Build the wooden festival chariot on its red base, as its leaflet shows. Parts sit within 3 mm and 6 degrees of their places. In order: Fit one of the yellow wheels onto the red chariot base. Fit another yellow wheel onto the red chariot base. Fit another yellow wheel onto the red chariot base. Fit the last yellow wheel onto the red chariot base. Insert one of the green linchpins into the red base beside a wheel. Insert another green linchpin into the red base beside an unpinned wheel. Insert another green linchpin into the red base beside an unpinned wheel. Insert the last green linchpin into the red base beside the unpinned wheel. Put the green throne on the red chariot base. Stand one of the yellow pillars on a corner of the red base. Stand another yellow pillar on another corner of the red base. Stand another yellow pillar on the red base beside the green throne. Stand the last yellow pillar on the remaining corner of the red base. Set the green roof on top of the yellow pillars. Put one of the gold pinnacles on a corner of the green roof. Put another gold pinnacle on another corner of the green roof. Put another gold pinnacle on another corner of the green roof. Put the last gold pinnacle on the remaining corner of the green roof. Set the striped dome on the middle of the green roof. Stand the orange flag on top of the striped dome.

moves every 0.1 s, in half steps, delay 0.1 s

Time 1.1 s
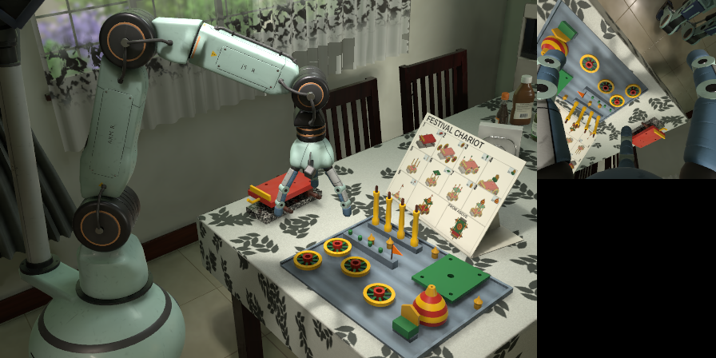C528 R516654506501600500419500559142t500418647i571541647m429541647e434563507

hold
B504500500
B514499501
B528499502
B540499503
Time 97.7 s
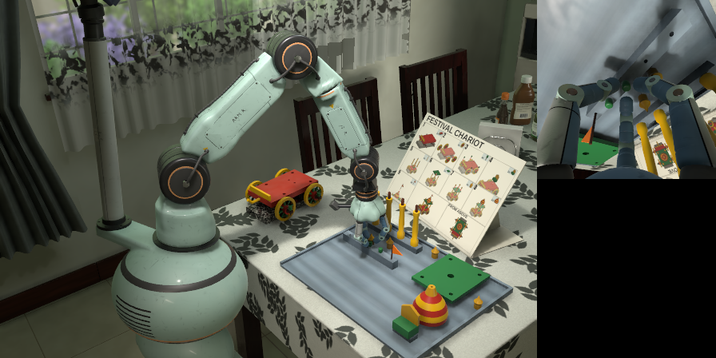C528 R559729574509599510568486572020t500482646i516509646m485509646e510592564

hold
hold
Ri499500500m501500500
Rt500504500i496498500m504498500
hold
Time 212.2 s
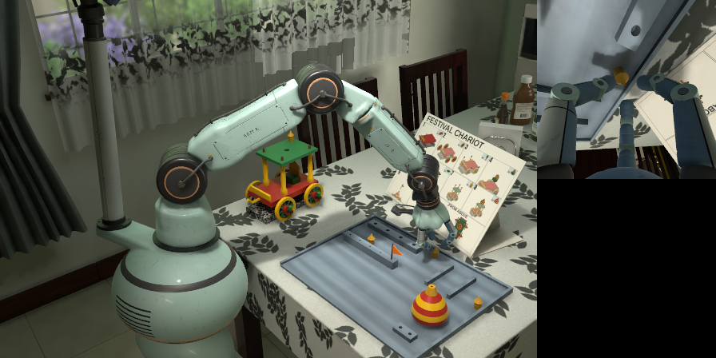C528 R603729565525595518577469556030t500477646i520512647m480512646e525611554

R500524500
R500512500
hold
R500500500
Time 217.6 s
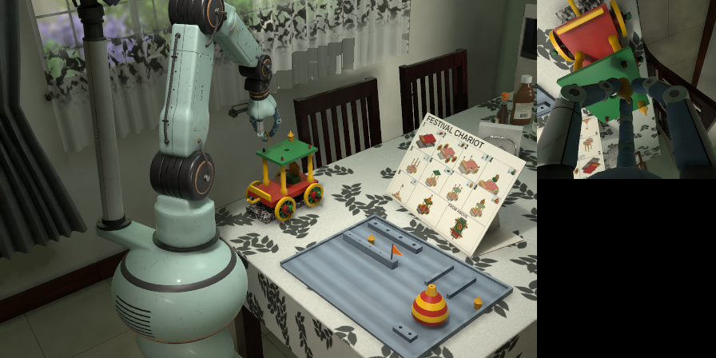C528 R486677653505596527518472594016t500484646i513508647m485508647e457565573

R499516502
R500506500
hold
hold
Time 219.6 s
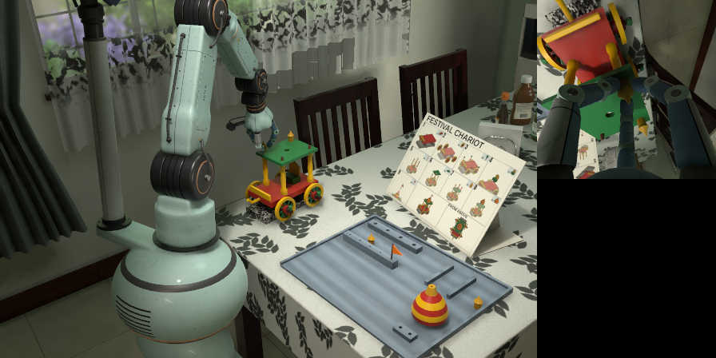C528 R486687654507596528516471594022t500481646i516509647m483511647e459567578

Rt500496500i505503500m497501500
Ri502502500
hold
hold
R500486500
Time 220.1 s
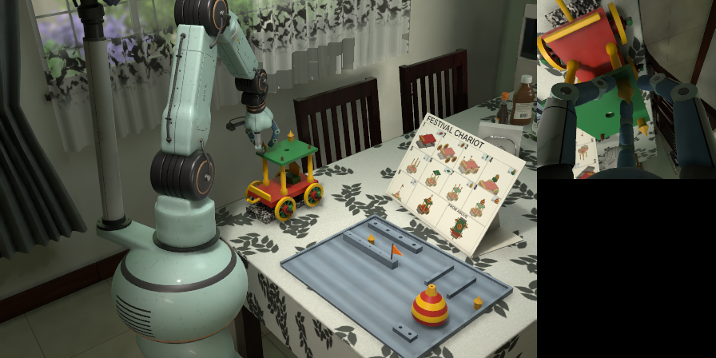C528 R486687654507596528516471594031t500477646i520512647m480512647e459567578

R500472500
R503460497
R511456489500504500500
R528472470500508500500
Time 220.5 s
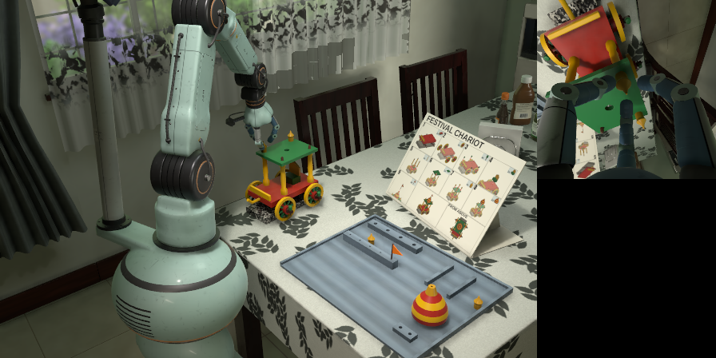C528 R486681653507596528517471594030t500477646i520512647m480512647e457565573

R545498449499512502500
R564514429497518501500
R579520416497524501500
R584522407497526501500
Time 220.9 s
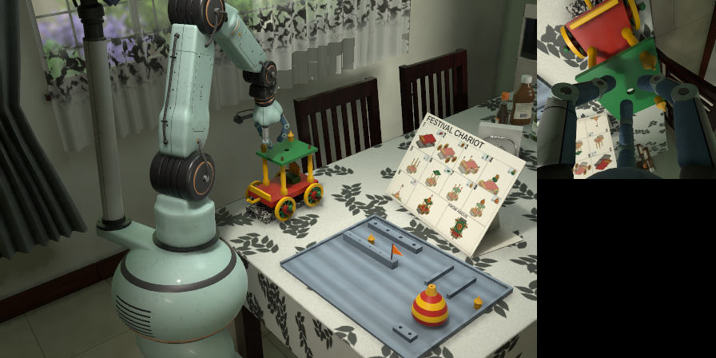C528 R497680641510596527527472592030t500477646i520512647m480512647e458564567

R589524403497526501500
R589524403497526501500
R589524403496526500500
R587524406496524500500
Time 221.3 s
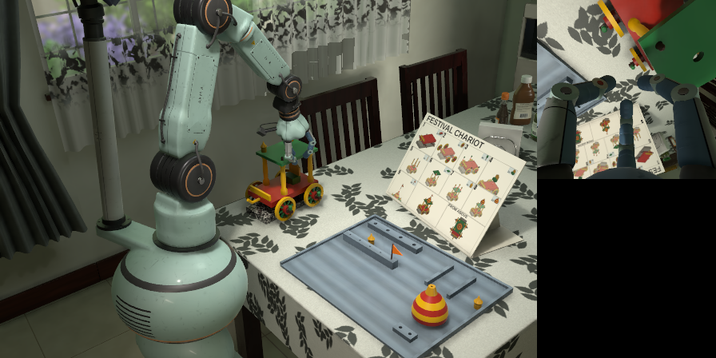C528 R517685620513596524545473585030t500477646i520512647m480512647e464564565

R584526407496524498500
R573524420498522499500
R561520432498518499500
R551516446496516498500
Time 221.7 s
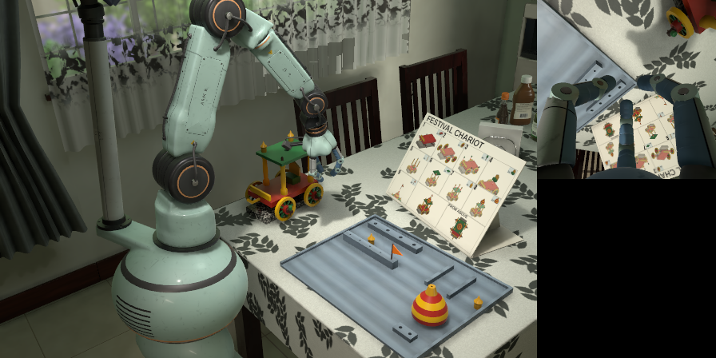C528 R534690601515597520559475577030t500477646i520512647m480512647e472566563

R548516447496514498500
R557520437498516499500
R570524425499520497500
R576526417499524497500
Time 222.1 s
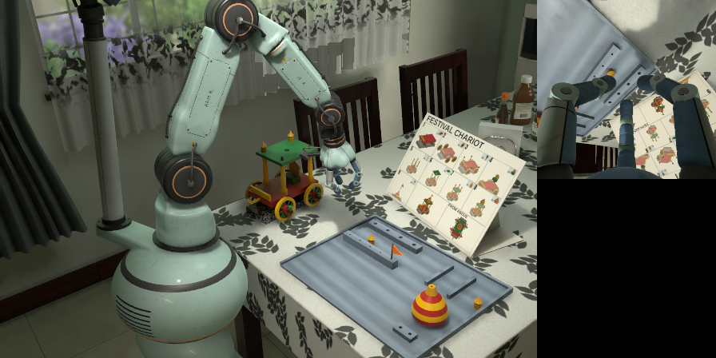C528 R546694588518597517568475569030t500477646i520512647m480512647e481570561

R577526415499524497500
R564522429501518498500
R553518442500516500500
R548516447498514499500
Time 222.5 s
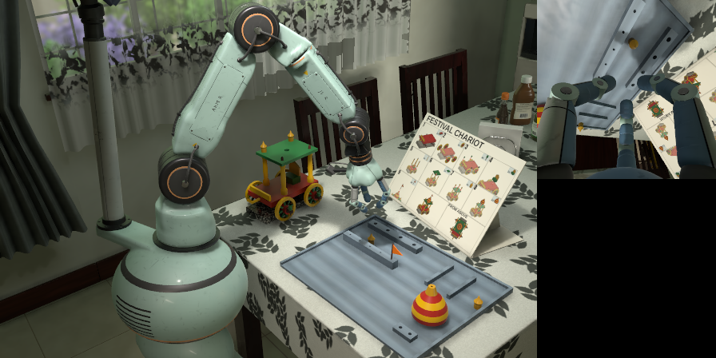C528 R562699571521597515577475558030t500477646i520512647m480512647e492575557

R551516446499514497500
R562522435499518497500
R572526422499522497500
R576528417502524496500
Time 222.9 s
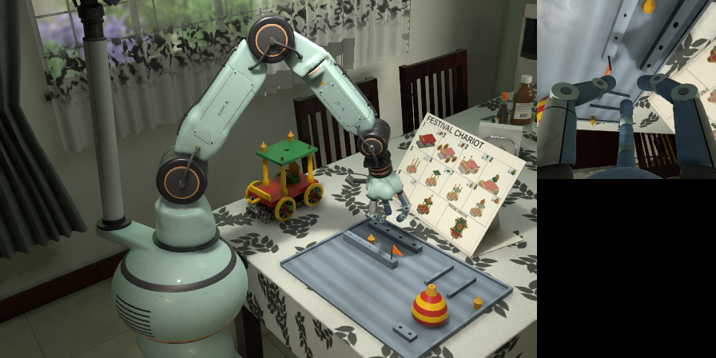C528 R574703557523597511584474548030t500477646i520512647m480512647e502581551

R575528419502522496500
R573528418502522496500
R572528422500520496500
R571528424500520496500
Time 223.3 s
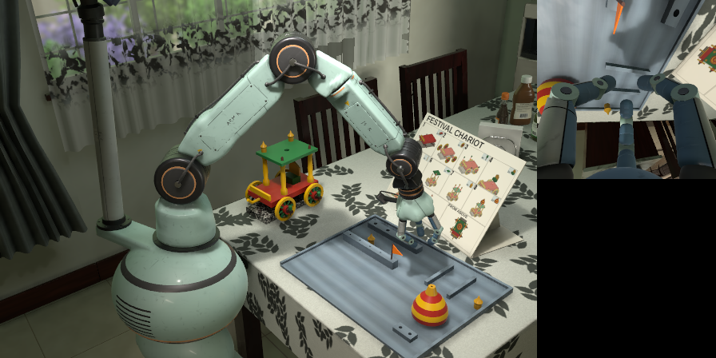C528 R591710539526596509590472533030t500477646i520512647m480512647e513592543

R571528424502520496500
R573530420502522496500
R568530425500520496500
R561530437500518496500
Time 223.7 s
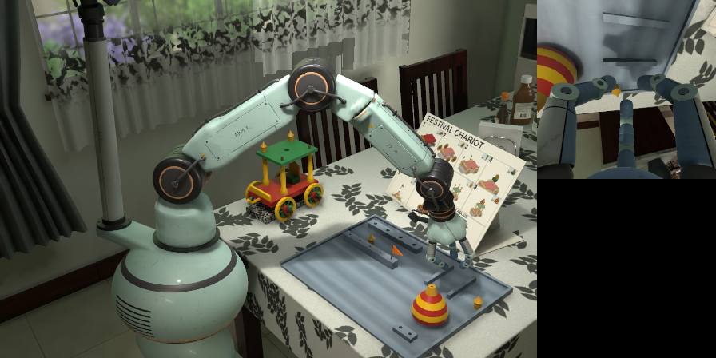C528 R607716522529596506594471518030t500477646i520512647m480512647e522606534

R548532448501514498500
R528532470501508498500
R510528491
R502516501
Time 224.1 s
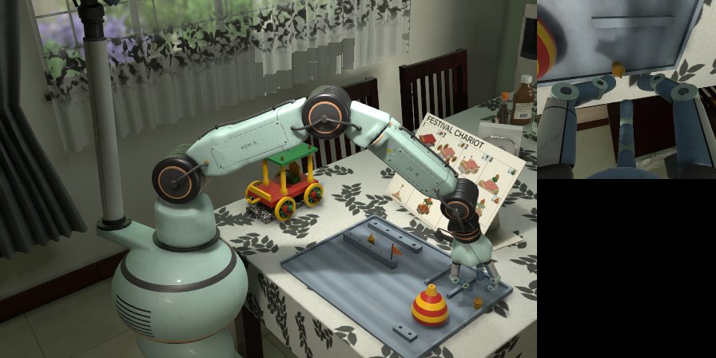C528 R615723512530595504595470510030t500477646i520512647m480512647e527616529

hold
hold
hold
R500510500
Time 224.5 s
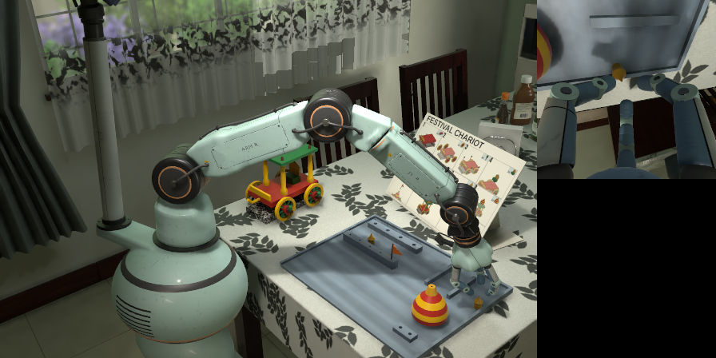C528 R615724512531595504595469511030t500477646i520512647m480512647e527616529

R498520499
R498534499
R498540499
R500534500
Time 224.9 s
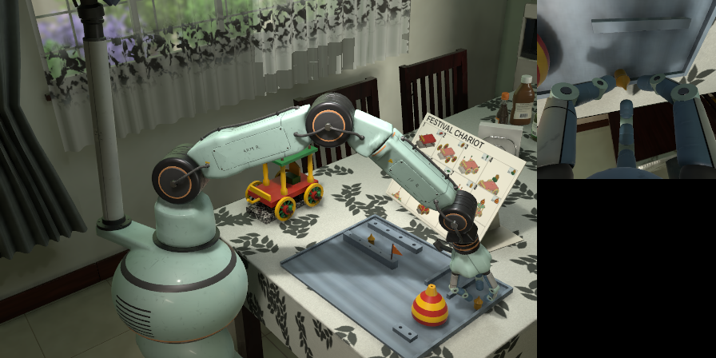C528 R615731512530595504595469510030t500477646i520512647m480512647e529620529

R500524500
R500512500
hold
hold
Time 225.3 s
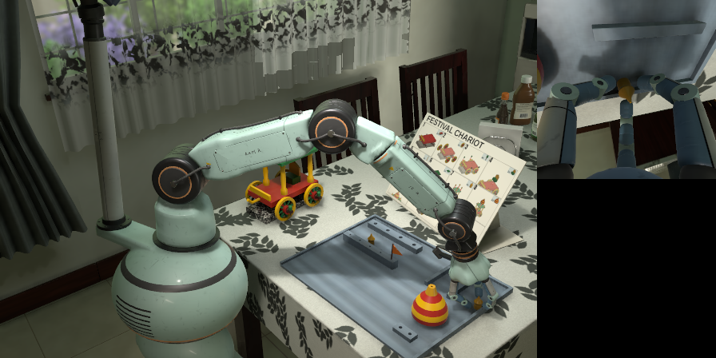C528 R615734512531595504595469511030t500477646i520512647m480512647e529622529

Rt500504500i496497500m505497500
hold
Rt500504500i496497500
Rt500504501i495497500m505497500
Rt500504501i495497500m505497500
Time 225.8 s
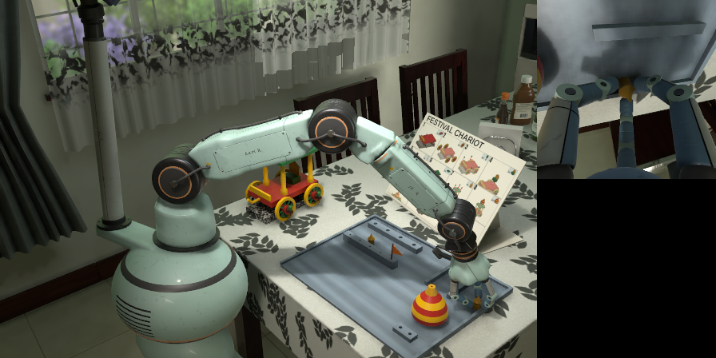C528 R615734512531595504595469511020t500481646i516509647m485509647e529622529

Rt500505500i495497500m505497500
R500502500t500502498i497498498m503498498
Rt500505496i493496495m507496495
R500500500t500505497i492495495m508496495
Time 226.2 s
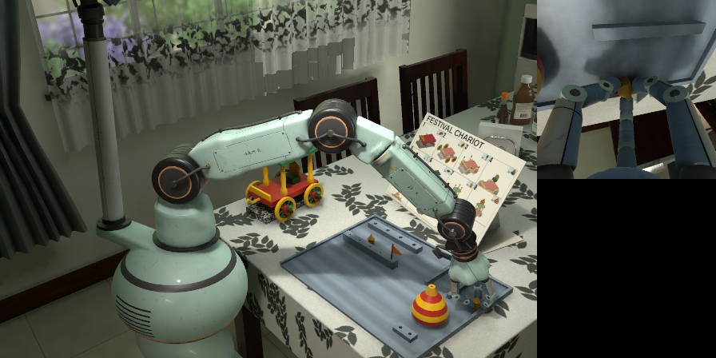C528 R615734512531595504595469511017t500483646i514508647m486508647e529622529

R500488500i493496496
R500476500
R500472500m507497497
R500474500
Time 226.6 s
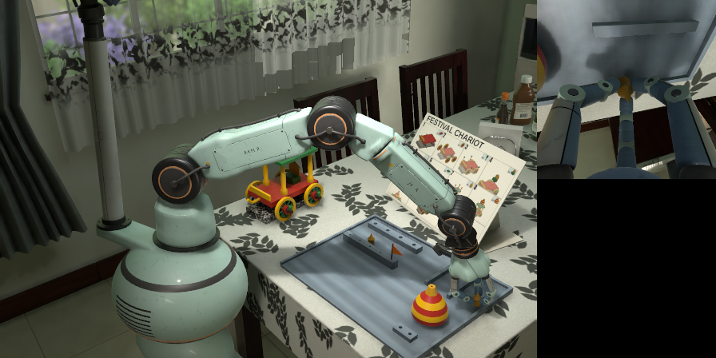C528 R615730512531595504595469511016t500483646i514508646m487508646e528619529

R500484500
hold
hold
hold
R494494510500502500500
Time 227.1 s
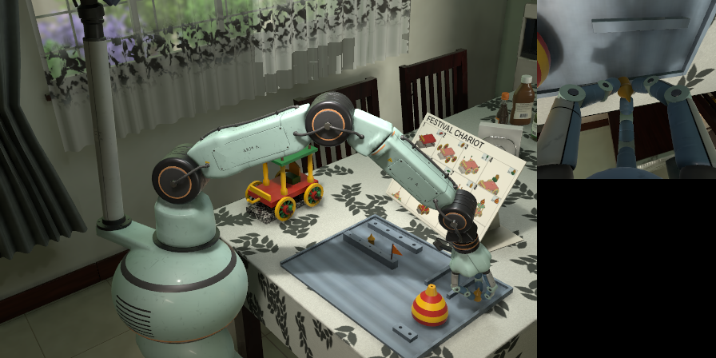C528 R615728512531595504595469511016t500483646i514508646m487508646e528618529

R485488526500504500500
R469478548498506499500
R456470568499508502500
R443460589499512502500
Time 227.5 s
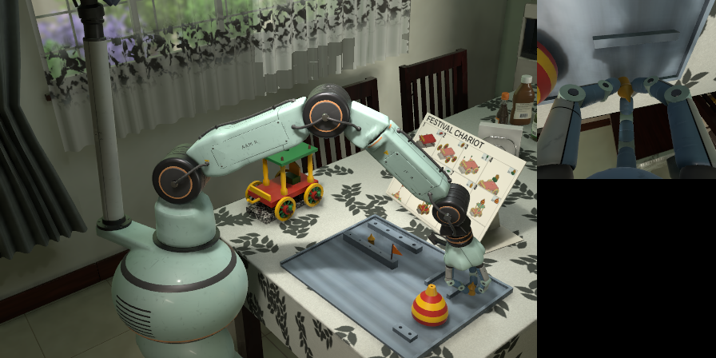C528 R610724520531595502595469507016t500483646i514508646m487508646e524609536

R433456602499514502500
R430454610499514502500
R430454610501514503500
R431454608501514503500
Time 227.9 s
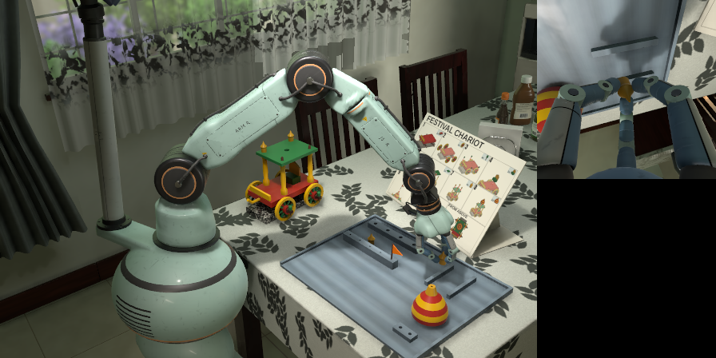C528 R596715542531595499595469498016t500483646i514508646m487508646e514593550

R431456608501512503500
R439462594499512502500
R448468582499510502500
R459476567501508503500
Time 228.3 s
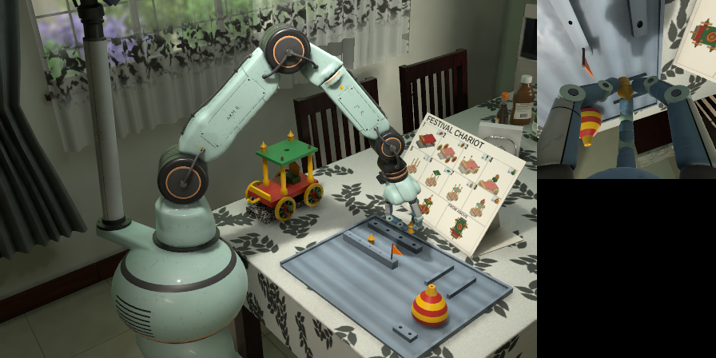C528 R581706564530595496595470488016t500483646i514508646m487508646e502583561

R463480556501508503500
R456474568499510502500
R447468586499510502500
R441464594499510502500
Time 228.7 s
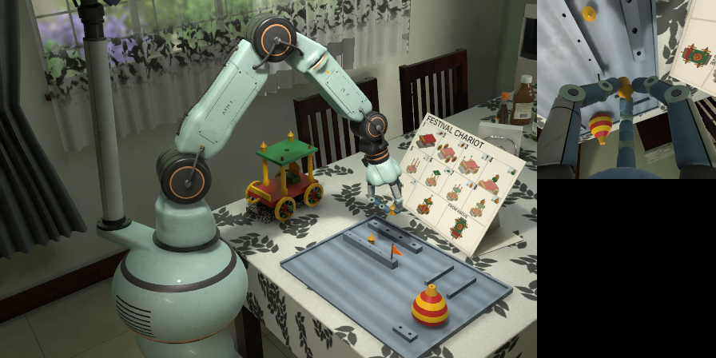C528 R572700579529596494594471482016t500483646i514508646m487508646e493579567

R442466591500512500500
R451472575500510500500
R459478561499508502500
R462478560501508503500m506496497
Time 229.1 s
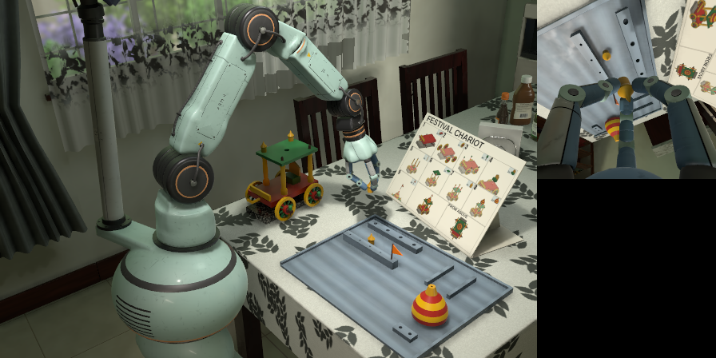C528 R560693597528596491592470475016t500483646i514508646m487508646e485575573

R458476569502510501500
R448472582500510500500
R439468594500512500500
R437468597500512500500
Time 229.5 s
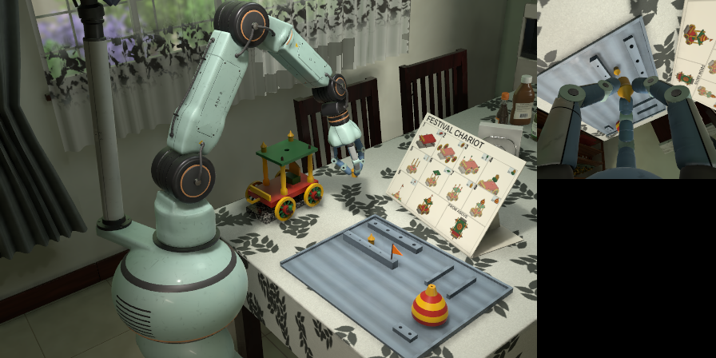C528 R549688613527596489590471468016t500483646i514508646m486507646e478574578

R441470594500512500500
R442472593500512500500
R441472594500512500500
R442472591500512500500
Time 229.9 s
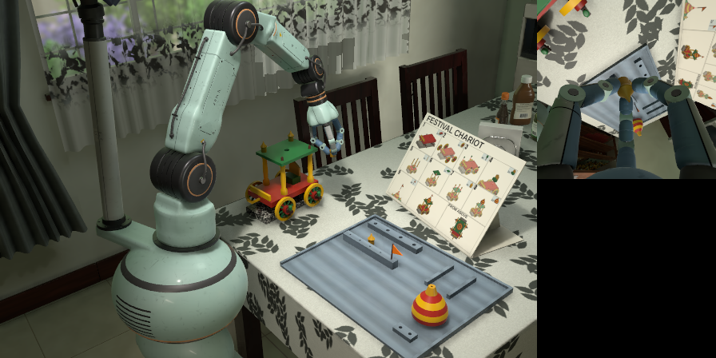C528 R535681634527595486586470460016t500483646i514508646m486507646e473576586

R443474589500512500500
R451484575500510500500
R466498555500506500500
R481512531
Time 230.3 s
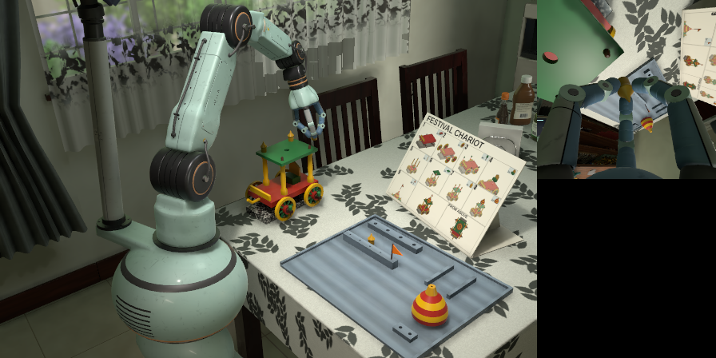C528 R524676652526595484583470453016t500483646i514508646m486507646e471580594

R494522510
R498516504502500501500
hold
hold
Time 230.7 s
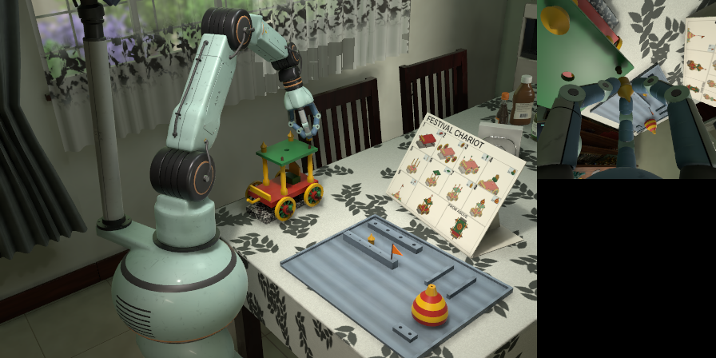C528 R522679655525595484583470452016t500483646i514508646m486507646e471581596

R501500498
R501502498
R500510500
R502516501501500503500
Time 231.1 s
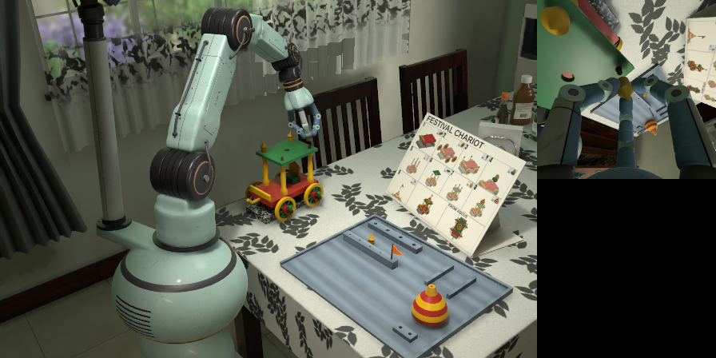C528 R522680655525595484583470452016t500483646i514508646m486507646e471582596

R502520501
R501522498
R501522498
R500518500
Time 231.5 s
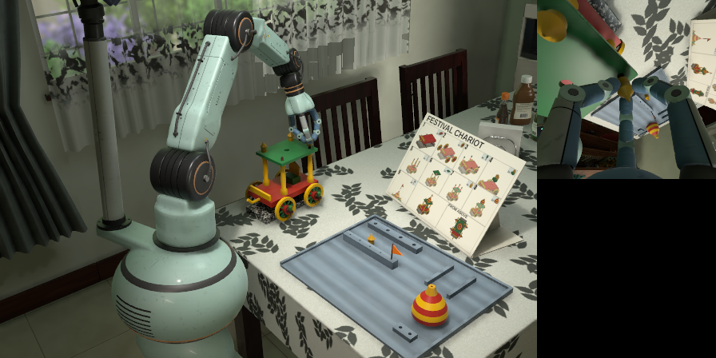C528 R523685655524596485583471452016t500483646i514508646m486507646e472583597

R500514500
R500510500t500506498i494495497m507497497
hold
hold
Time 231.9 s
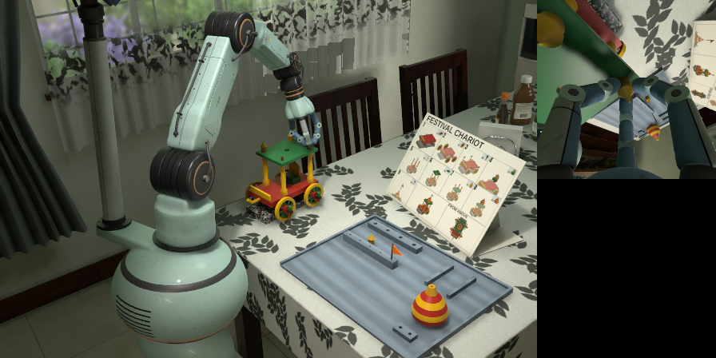C528 R522687655524596485583471452016t500483646i514508646m486508646e472584598

Rt500503499i497498499m504498499
R500502500t500499500i499500500m500499500
Rt500497500i502501500m498501500
Rt500495500i504502500m496502500
Rt500494500i505503500m494503500
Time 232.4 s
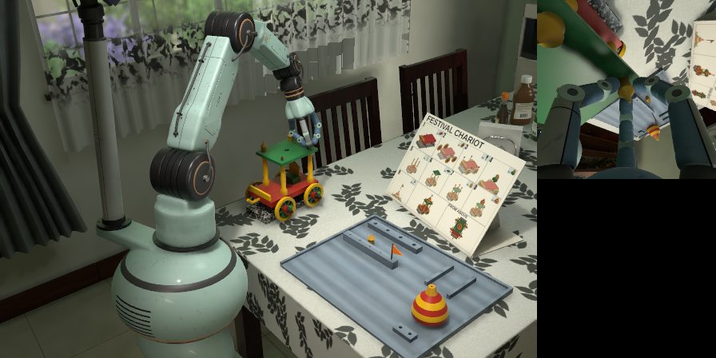C528 R522687655524596485583471452021t500481646i516509647m484508647e472584598

Rt500496500m495503500
hold
Rm499501500
hold
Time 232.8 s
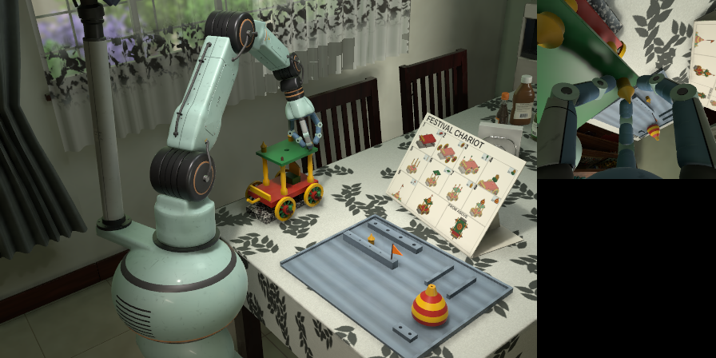C528 R522687655524596485583471452030t500477647i520512647m480511647e472584598

hold
R500492500
R500482500
R500466500
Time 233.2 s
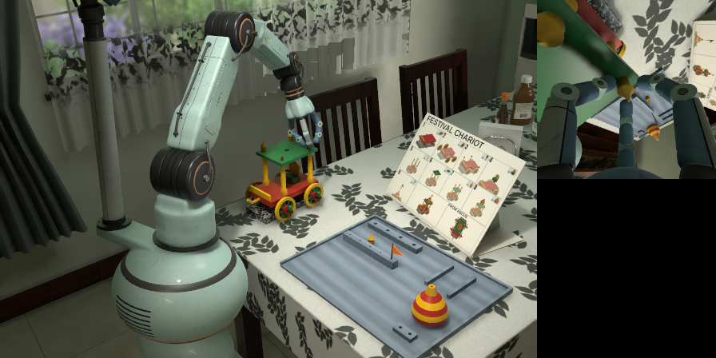C528 R523685655524596485583471452030t500477647i520512647m480511647e472583597

R500458500
R500462500
R500476500
R500488500
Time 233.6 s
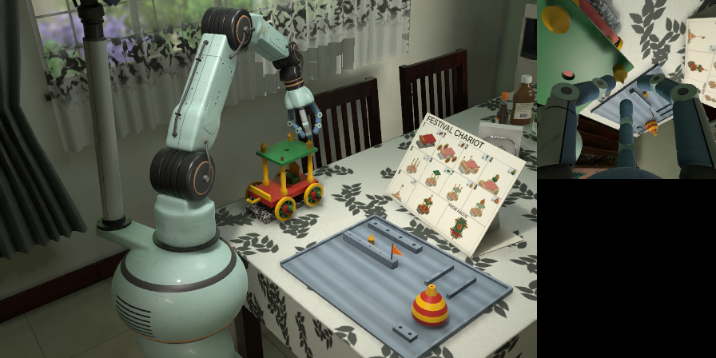C528 R522678655524596485583471452030t500477647i520512647m480511647e471581595

hold
hold
hold
R501498503
Re499506497
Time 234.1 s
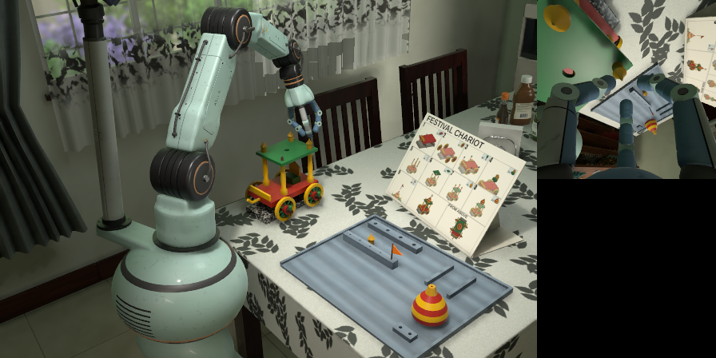C528 R523677655524596485583471452030t500477647i520512647m480511647e471581595

Re497514492
Re496522490
Re495528487
R500496500e493532486
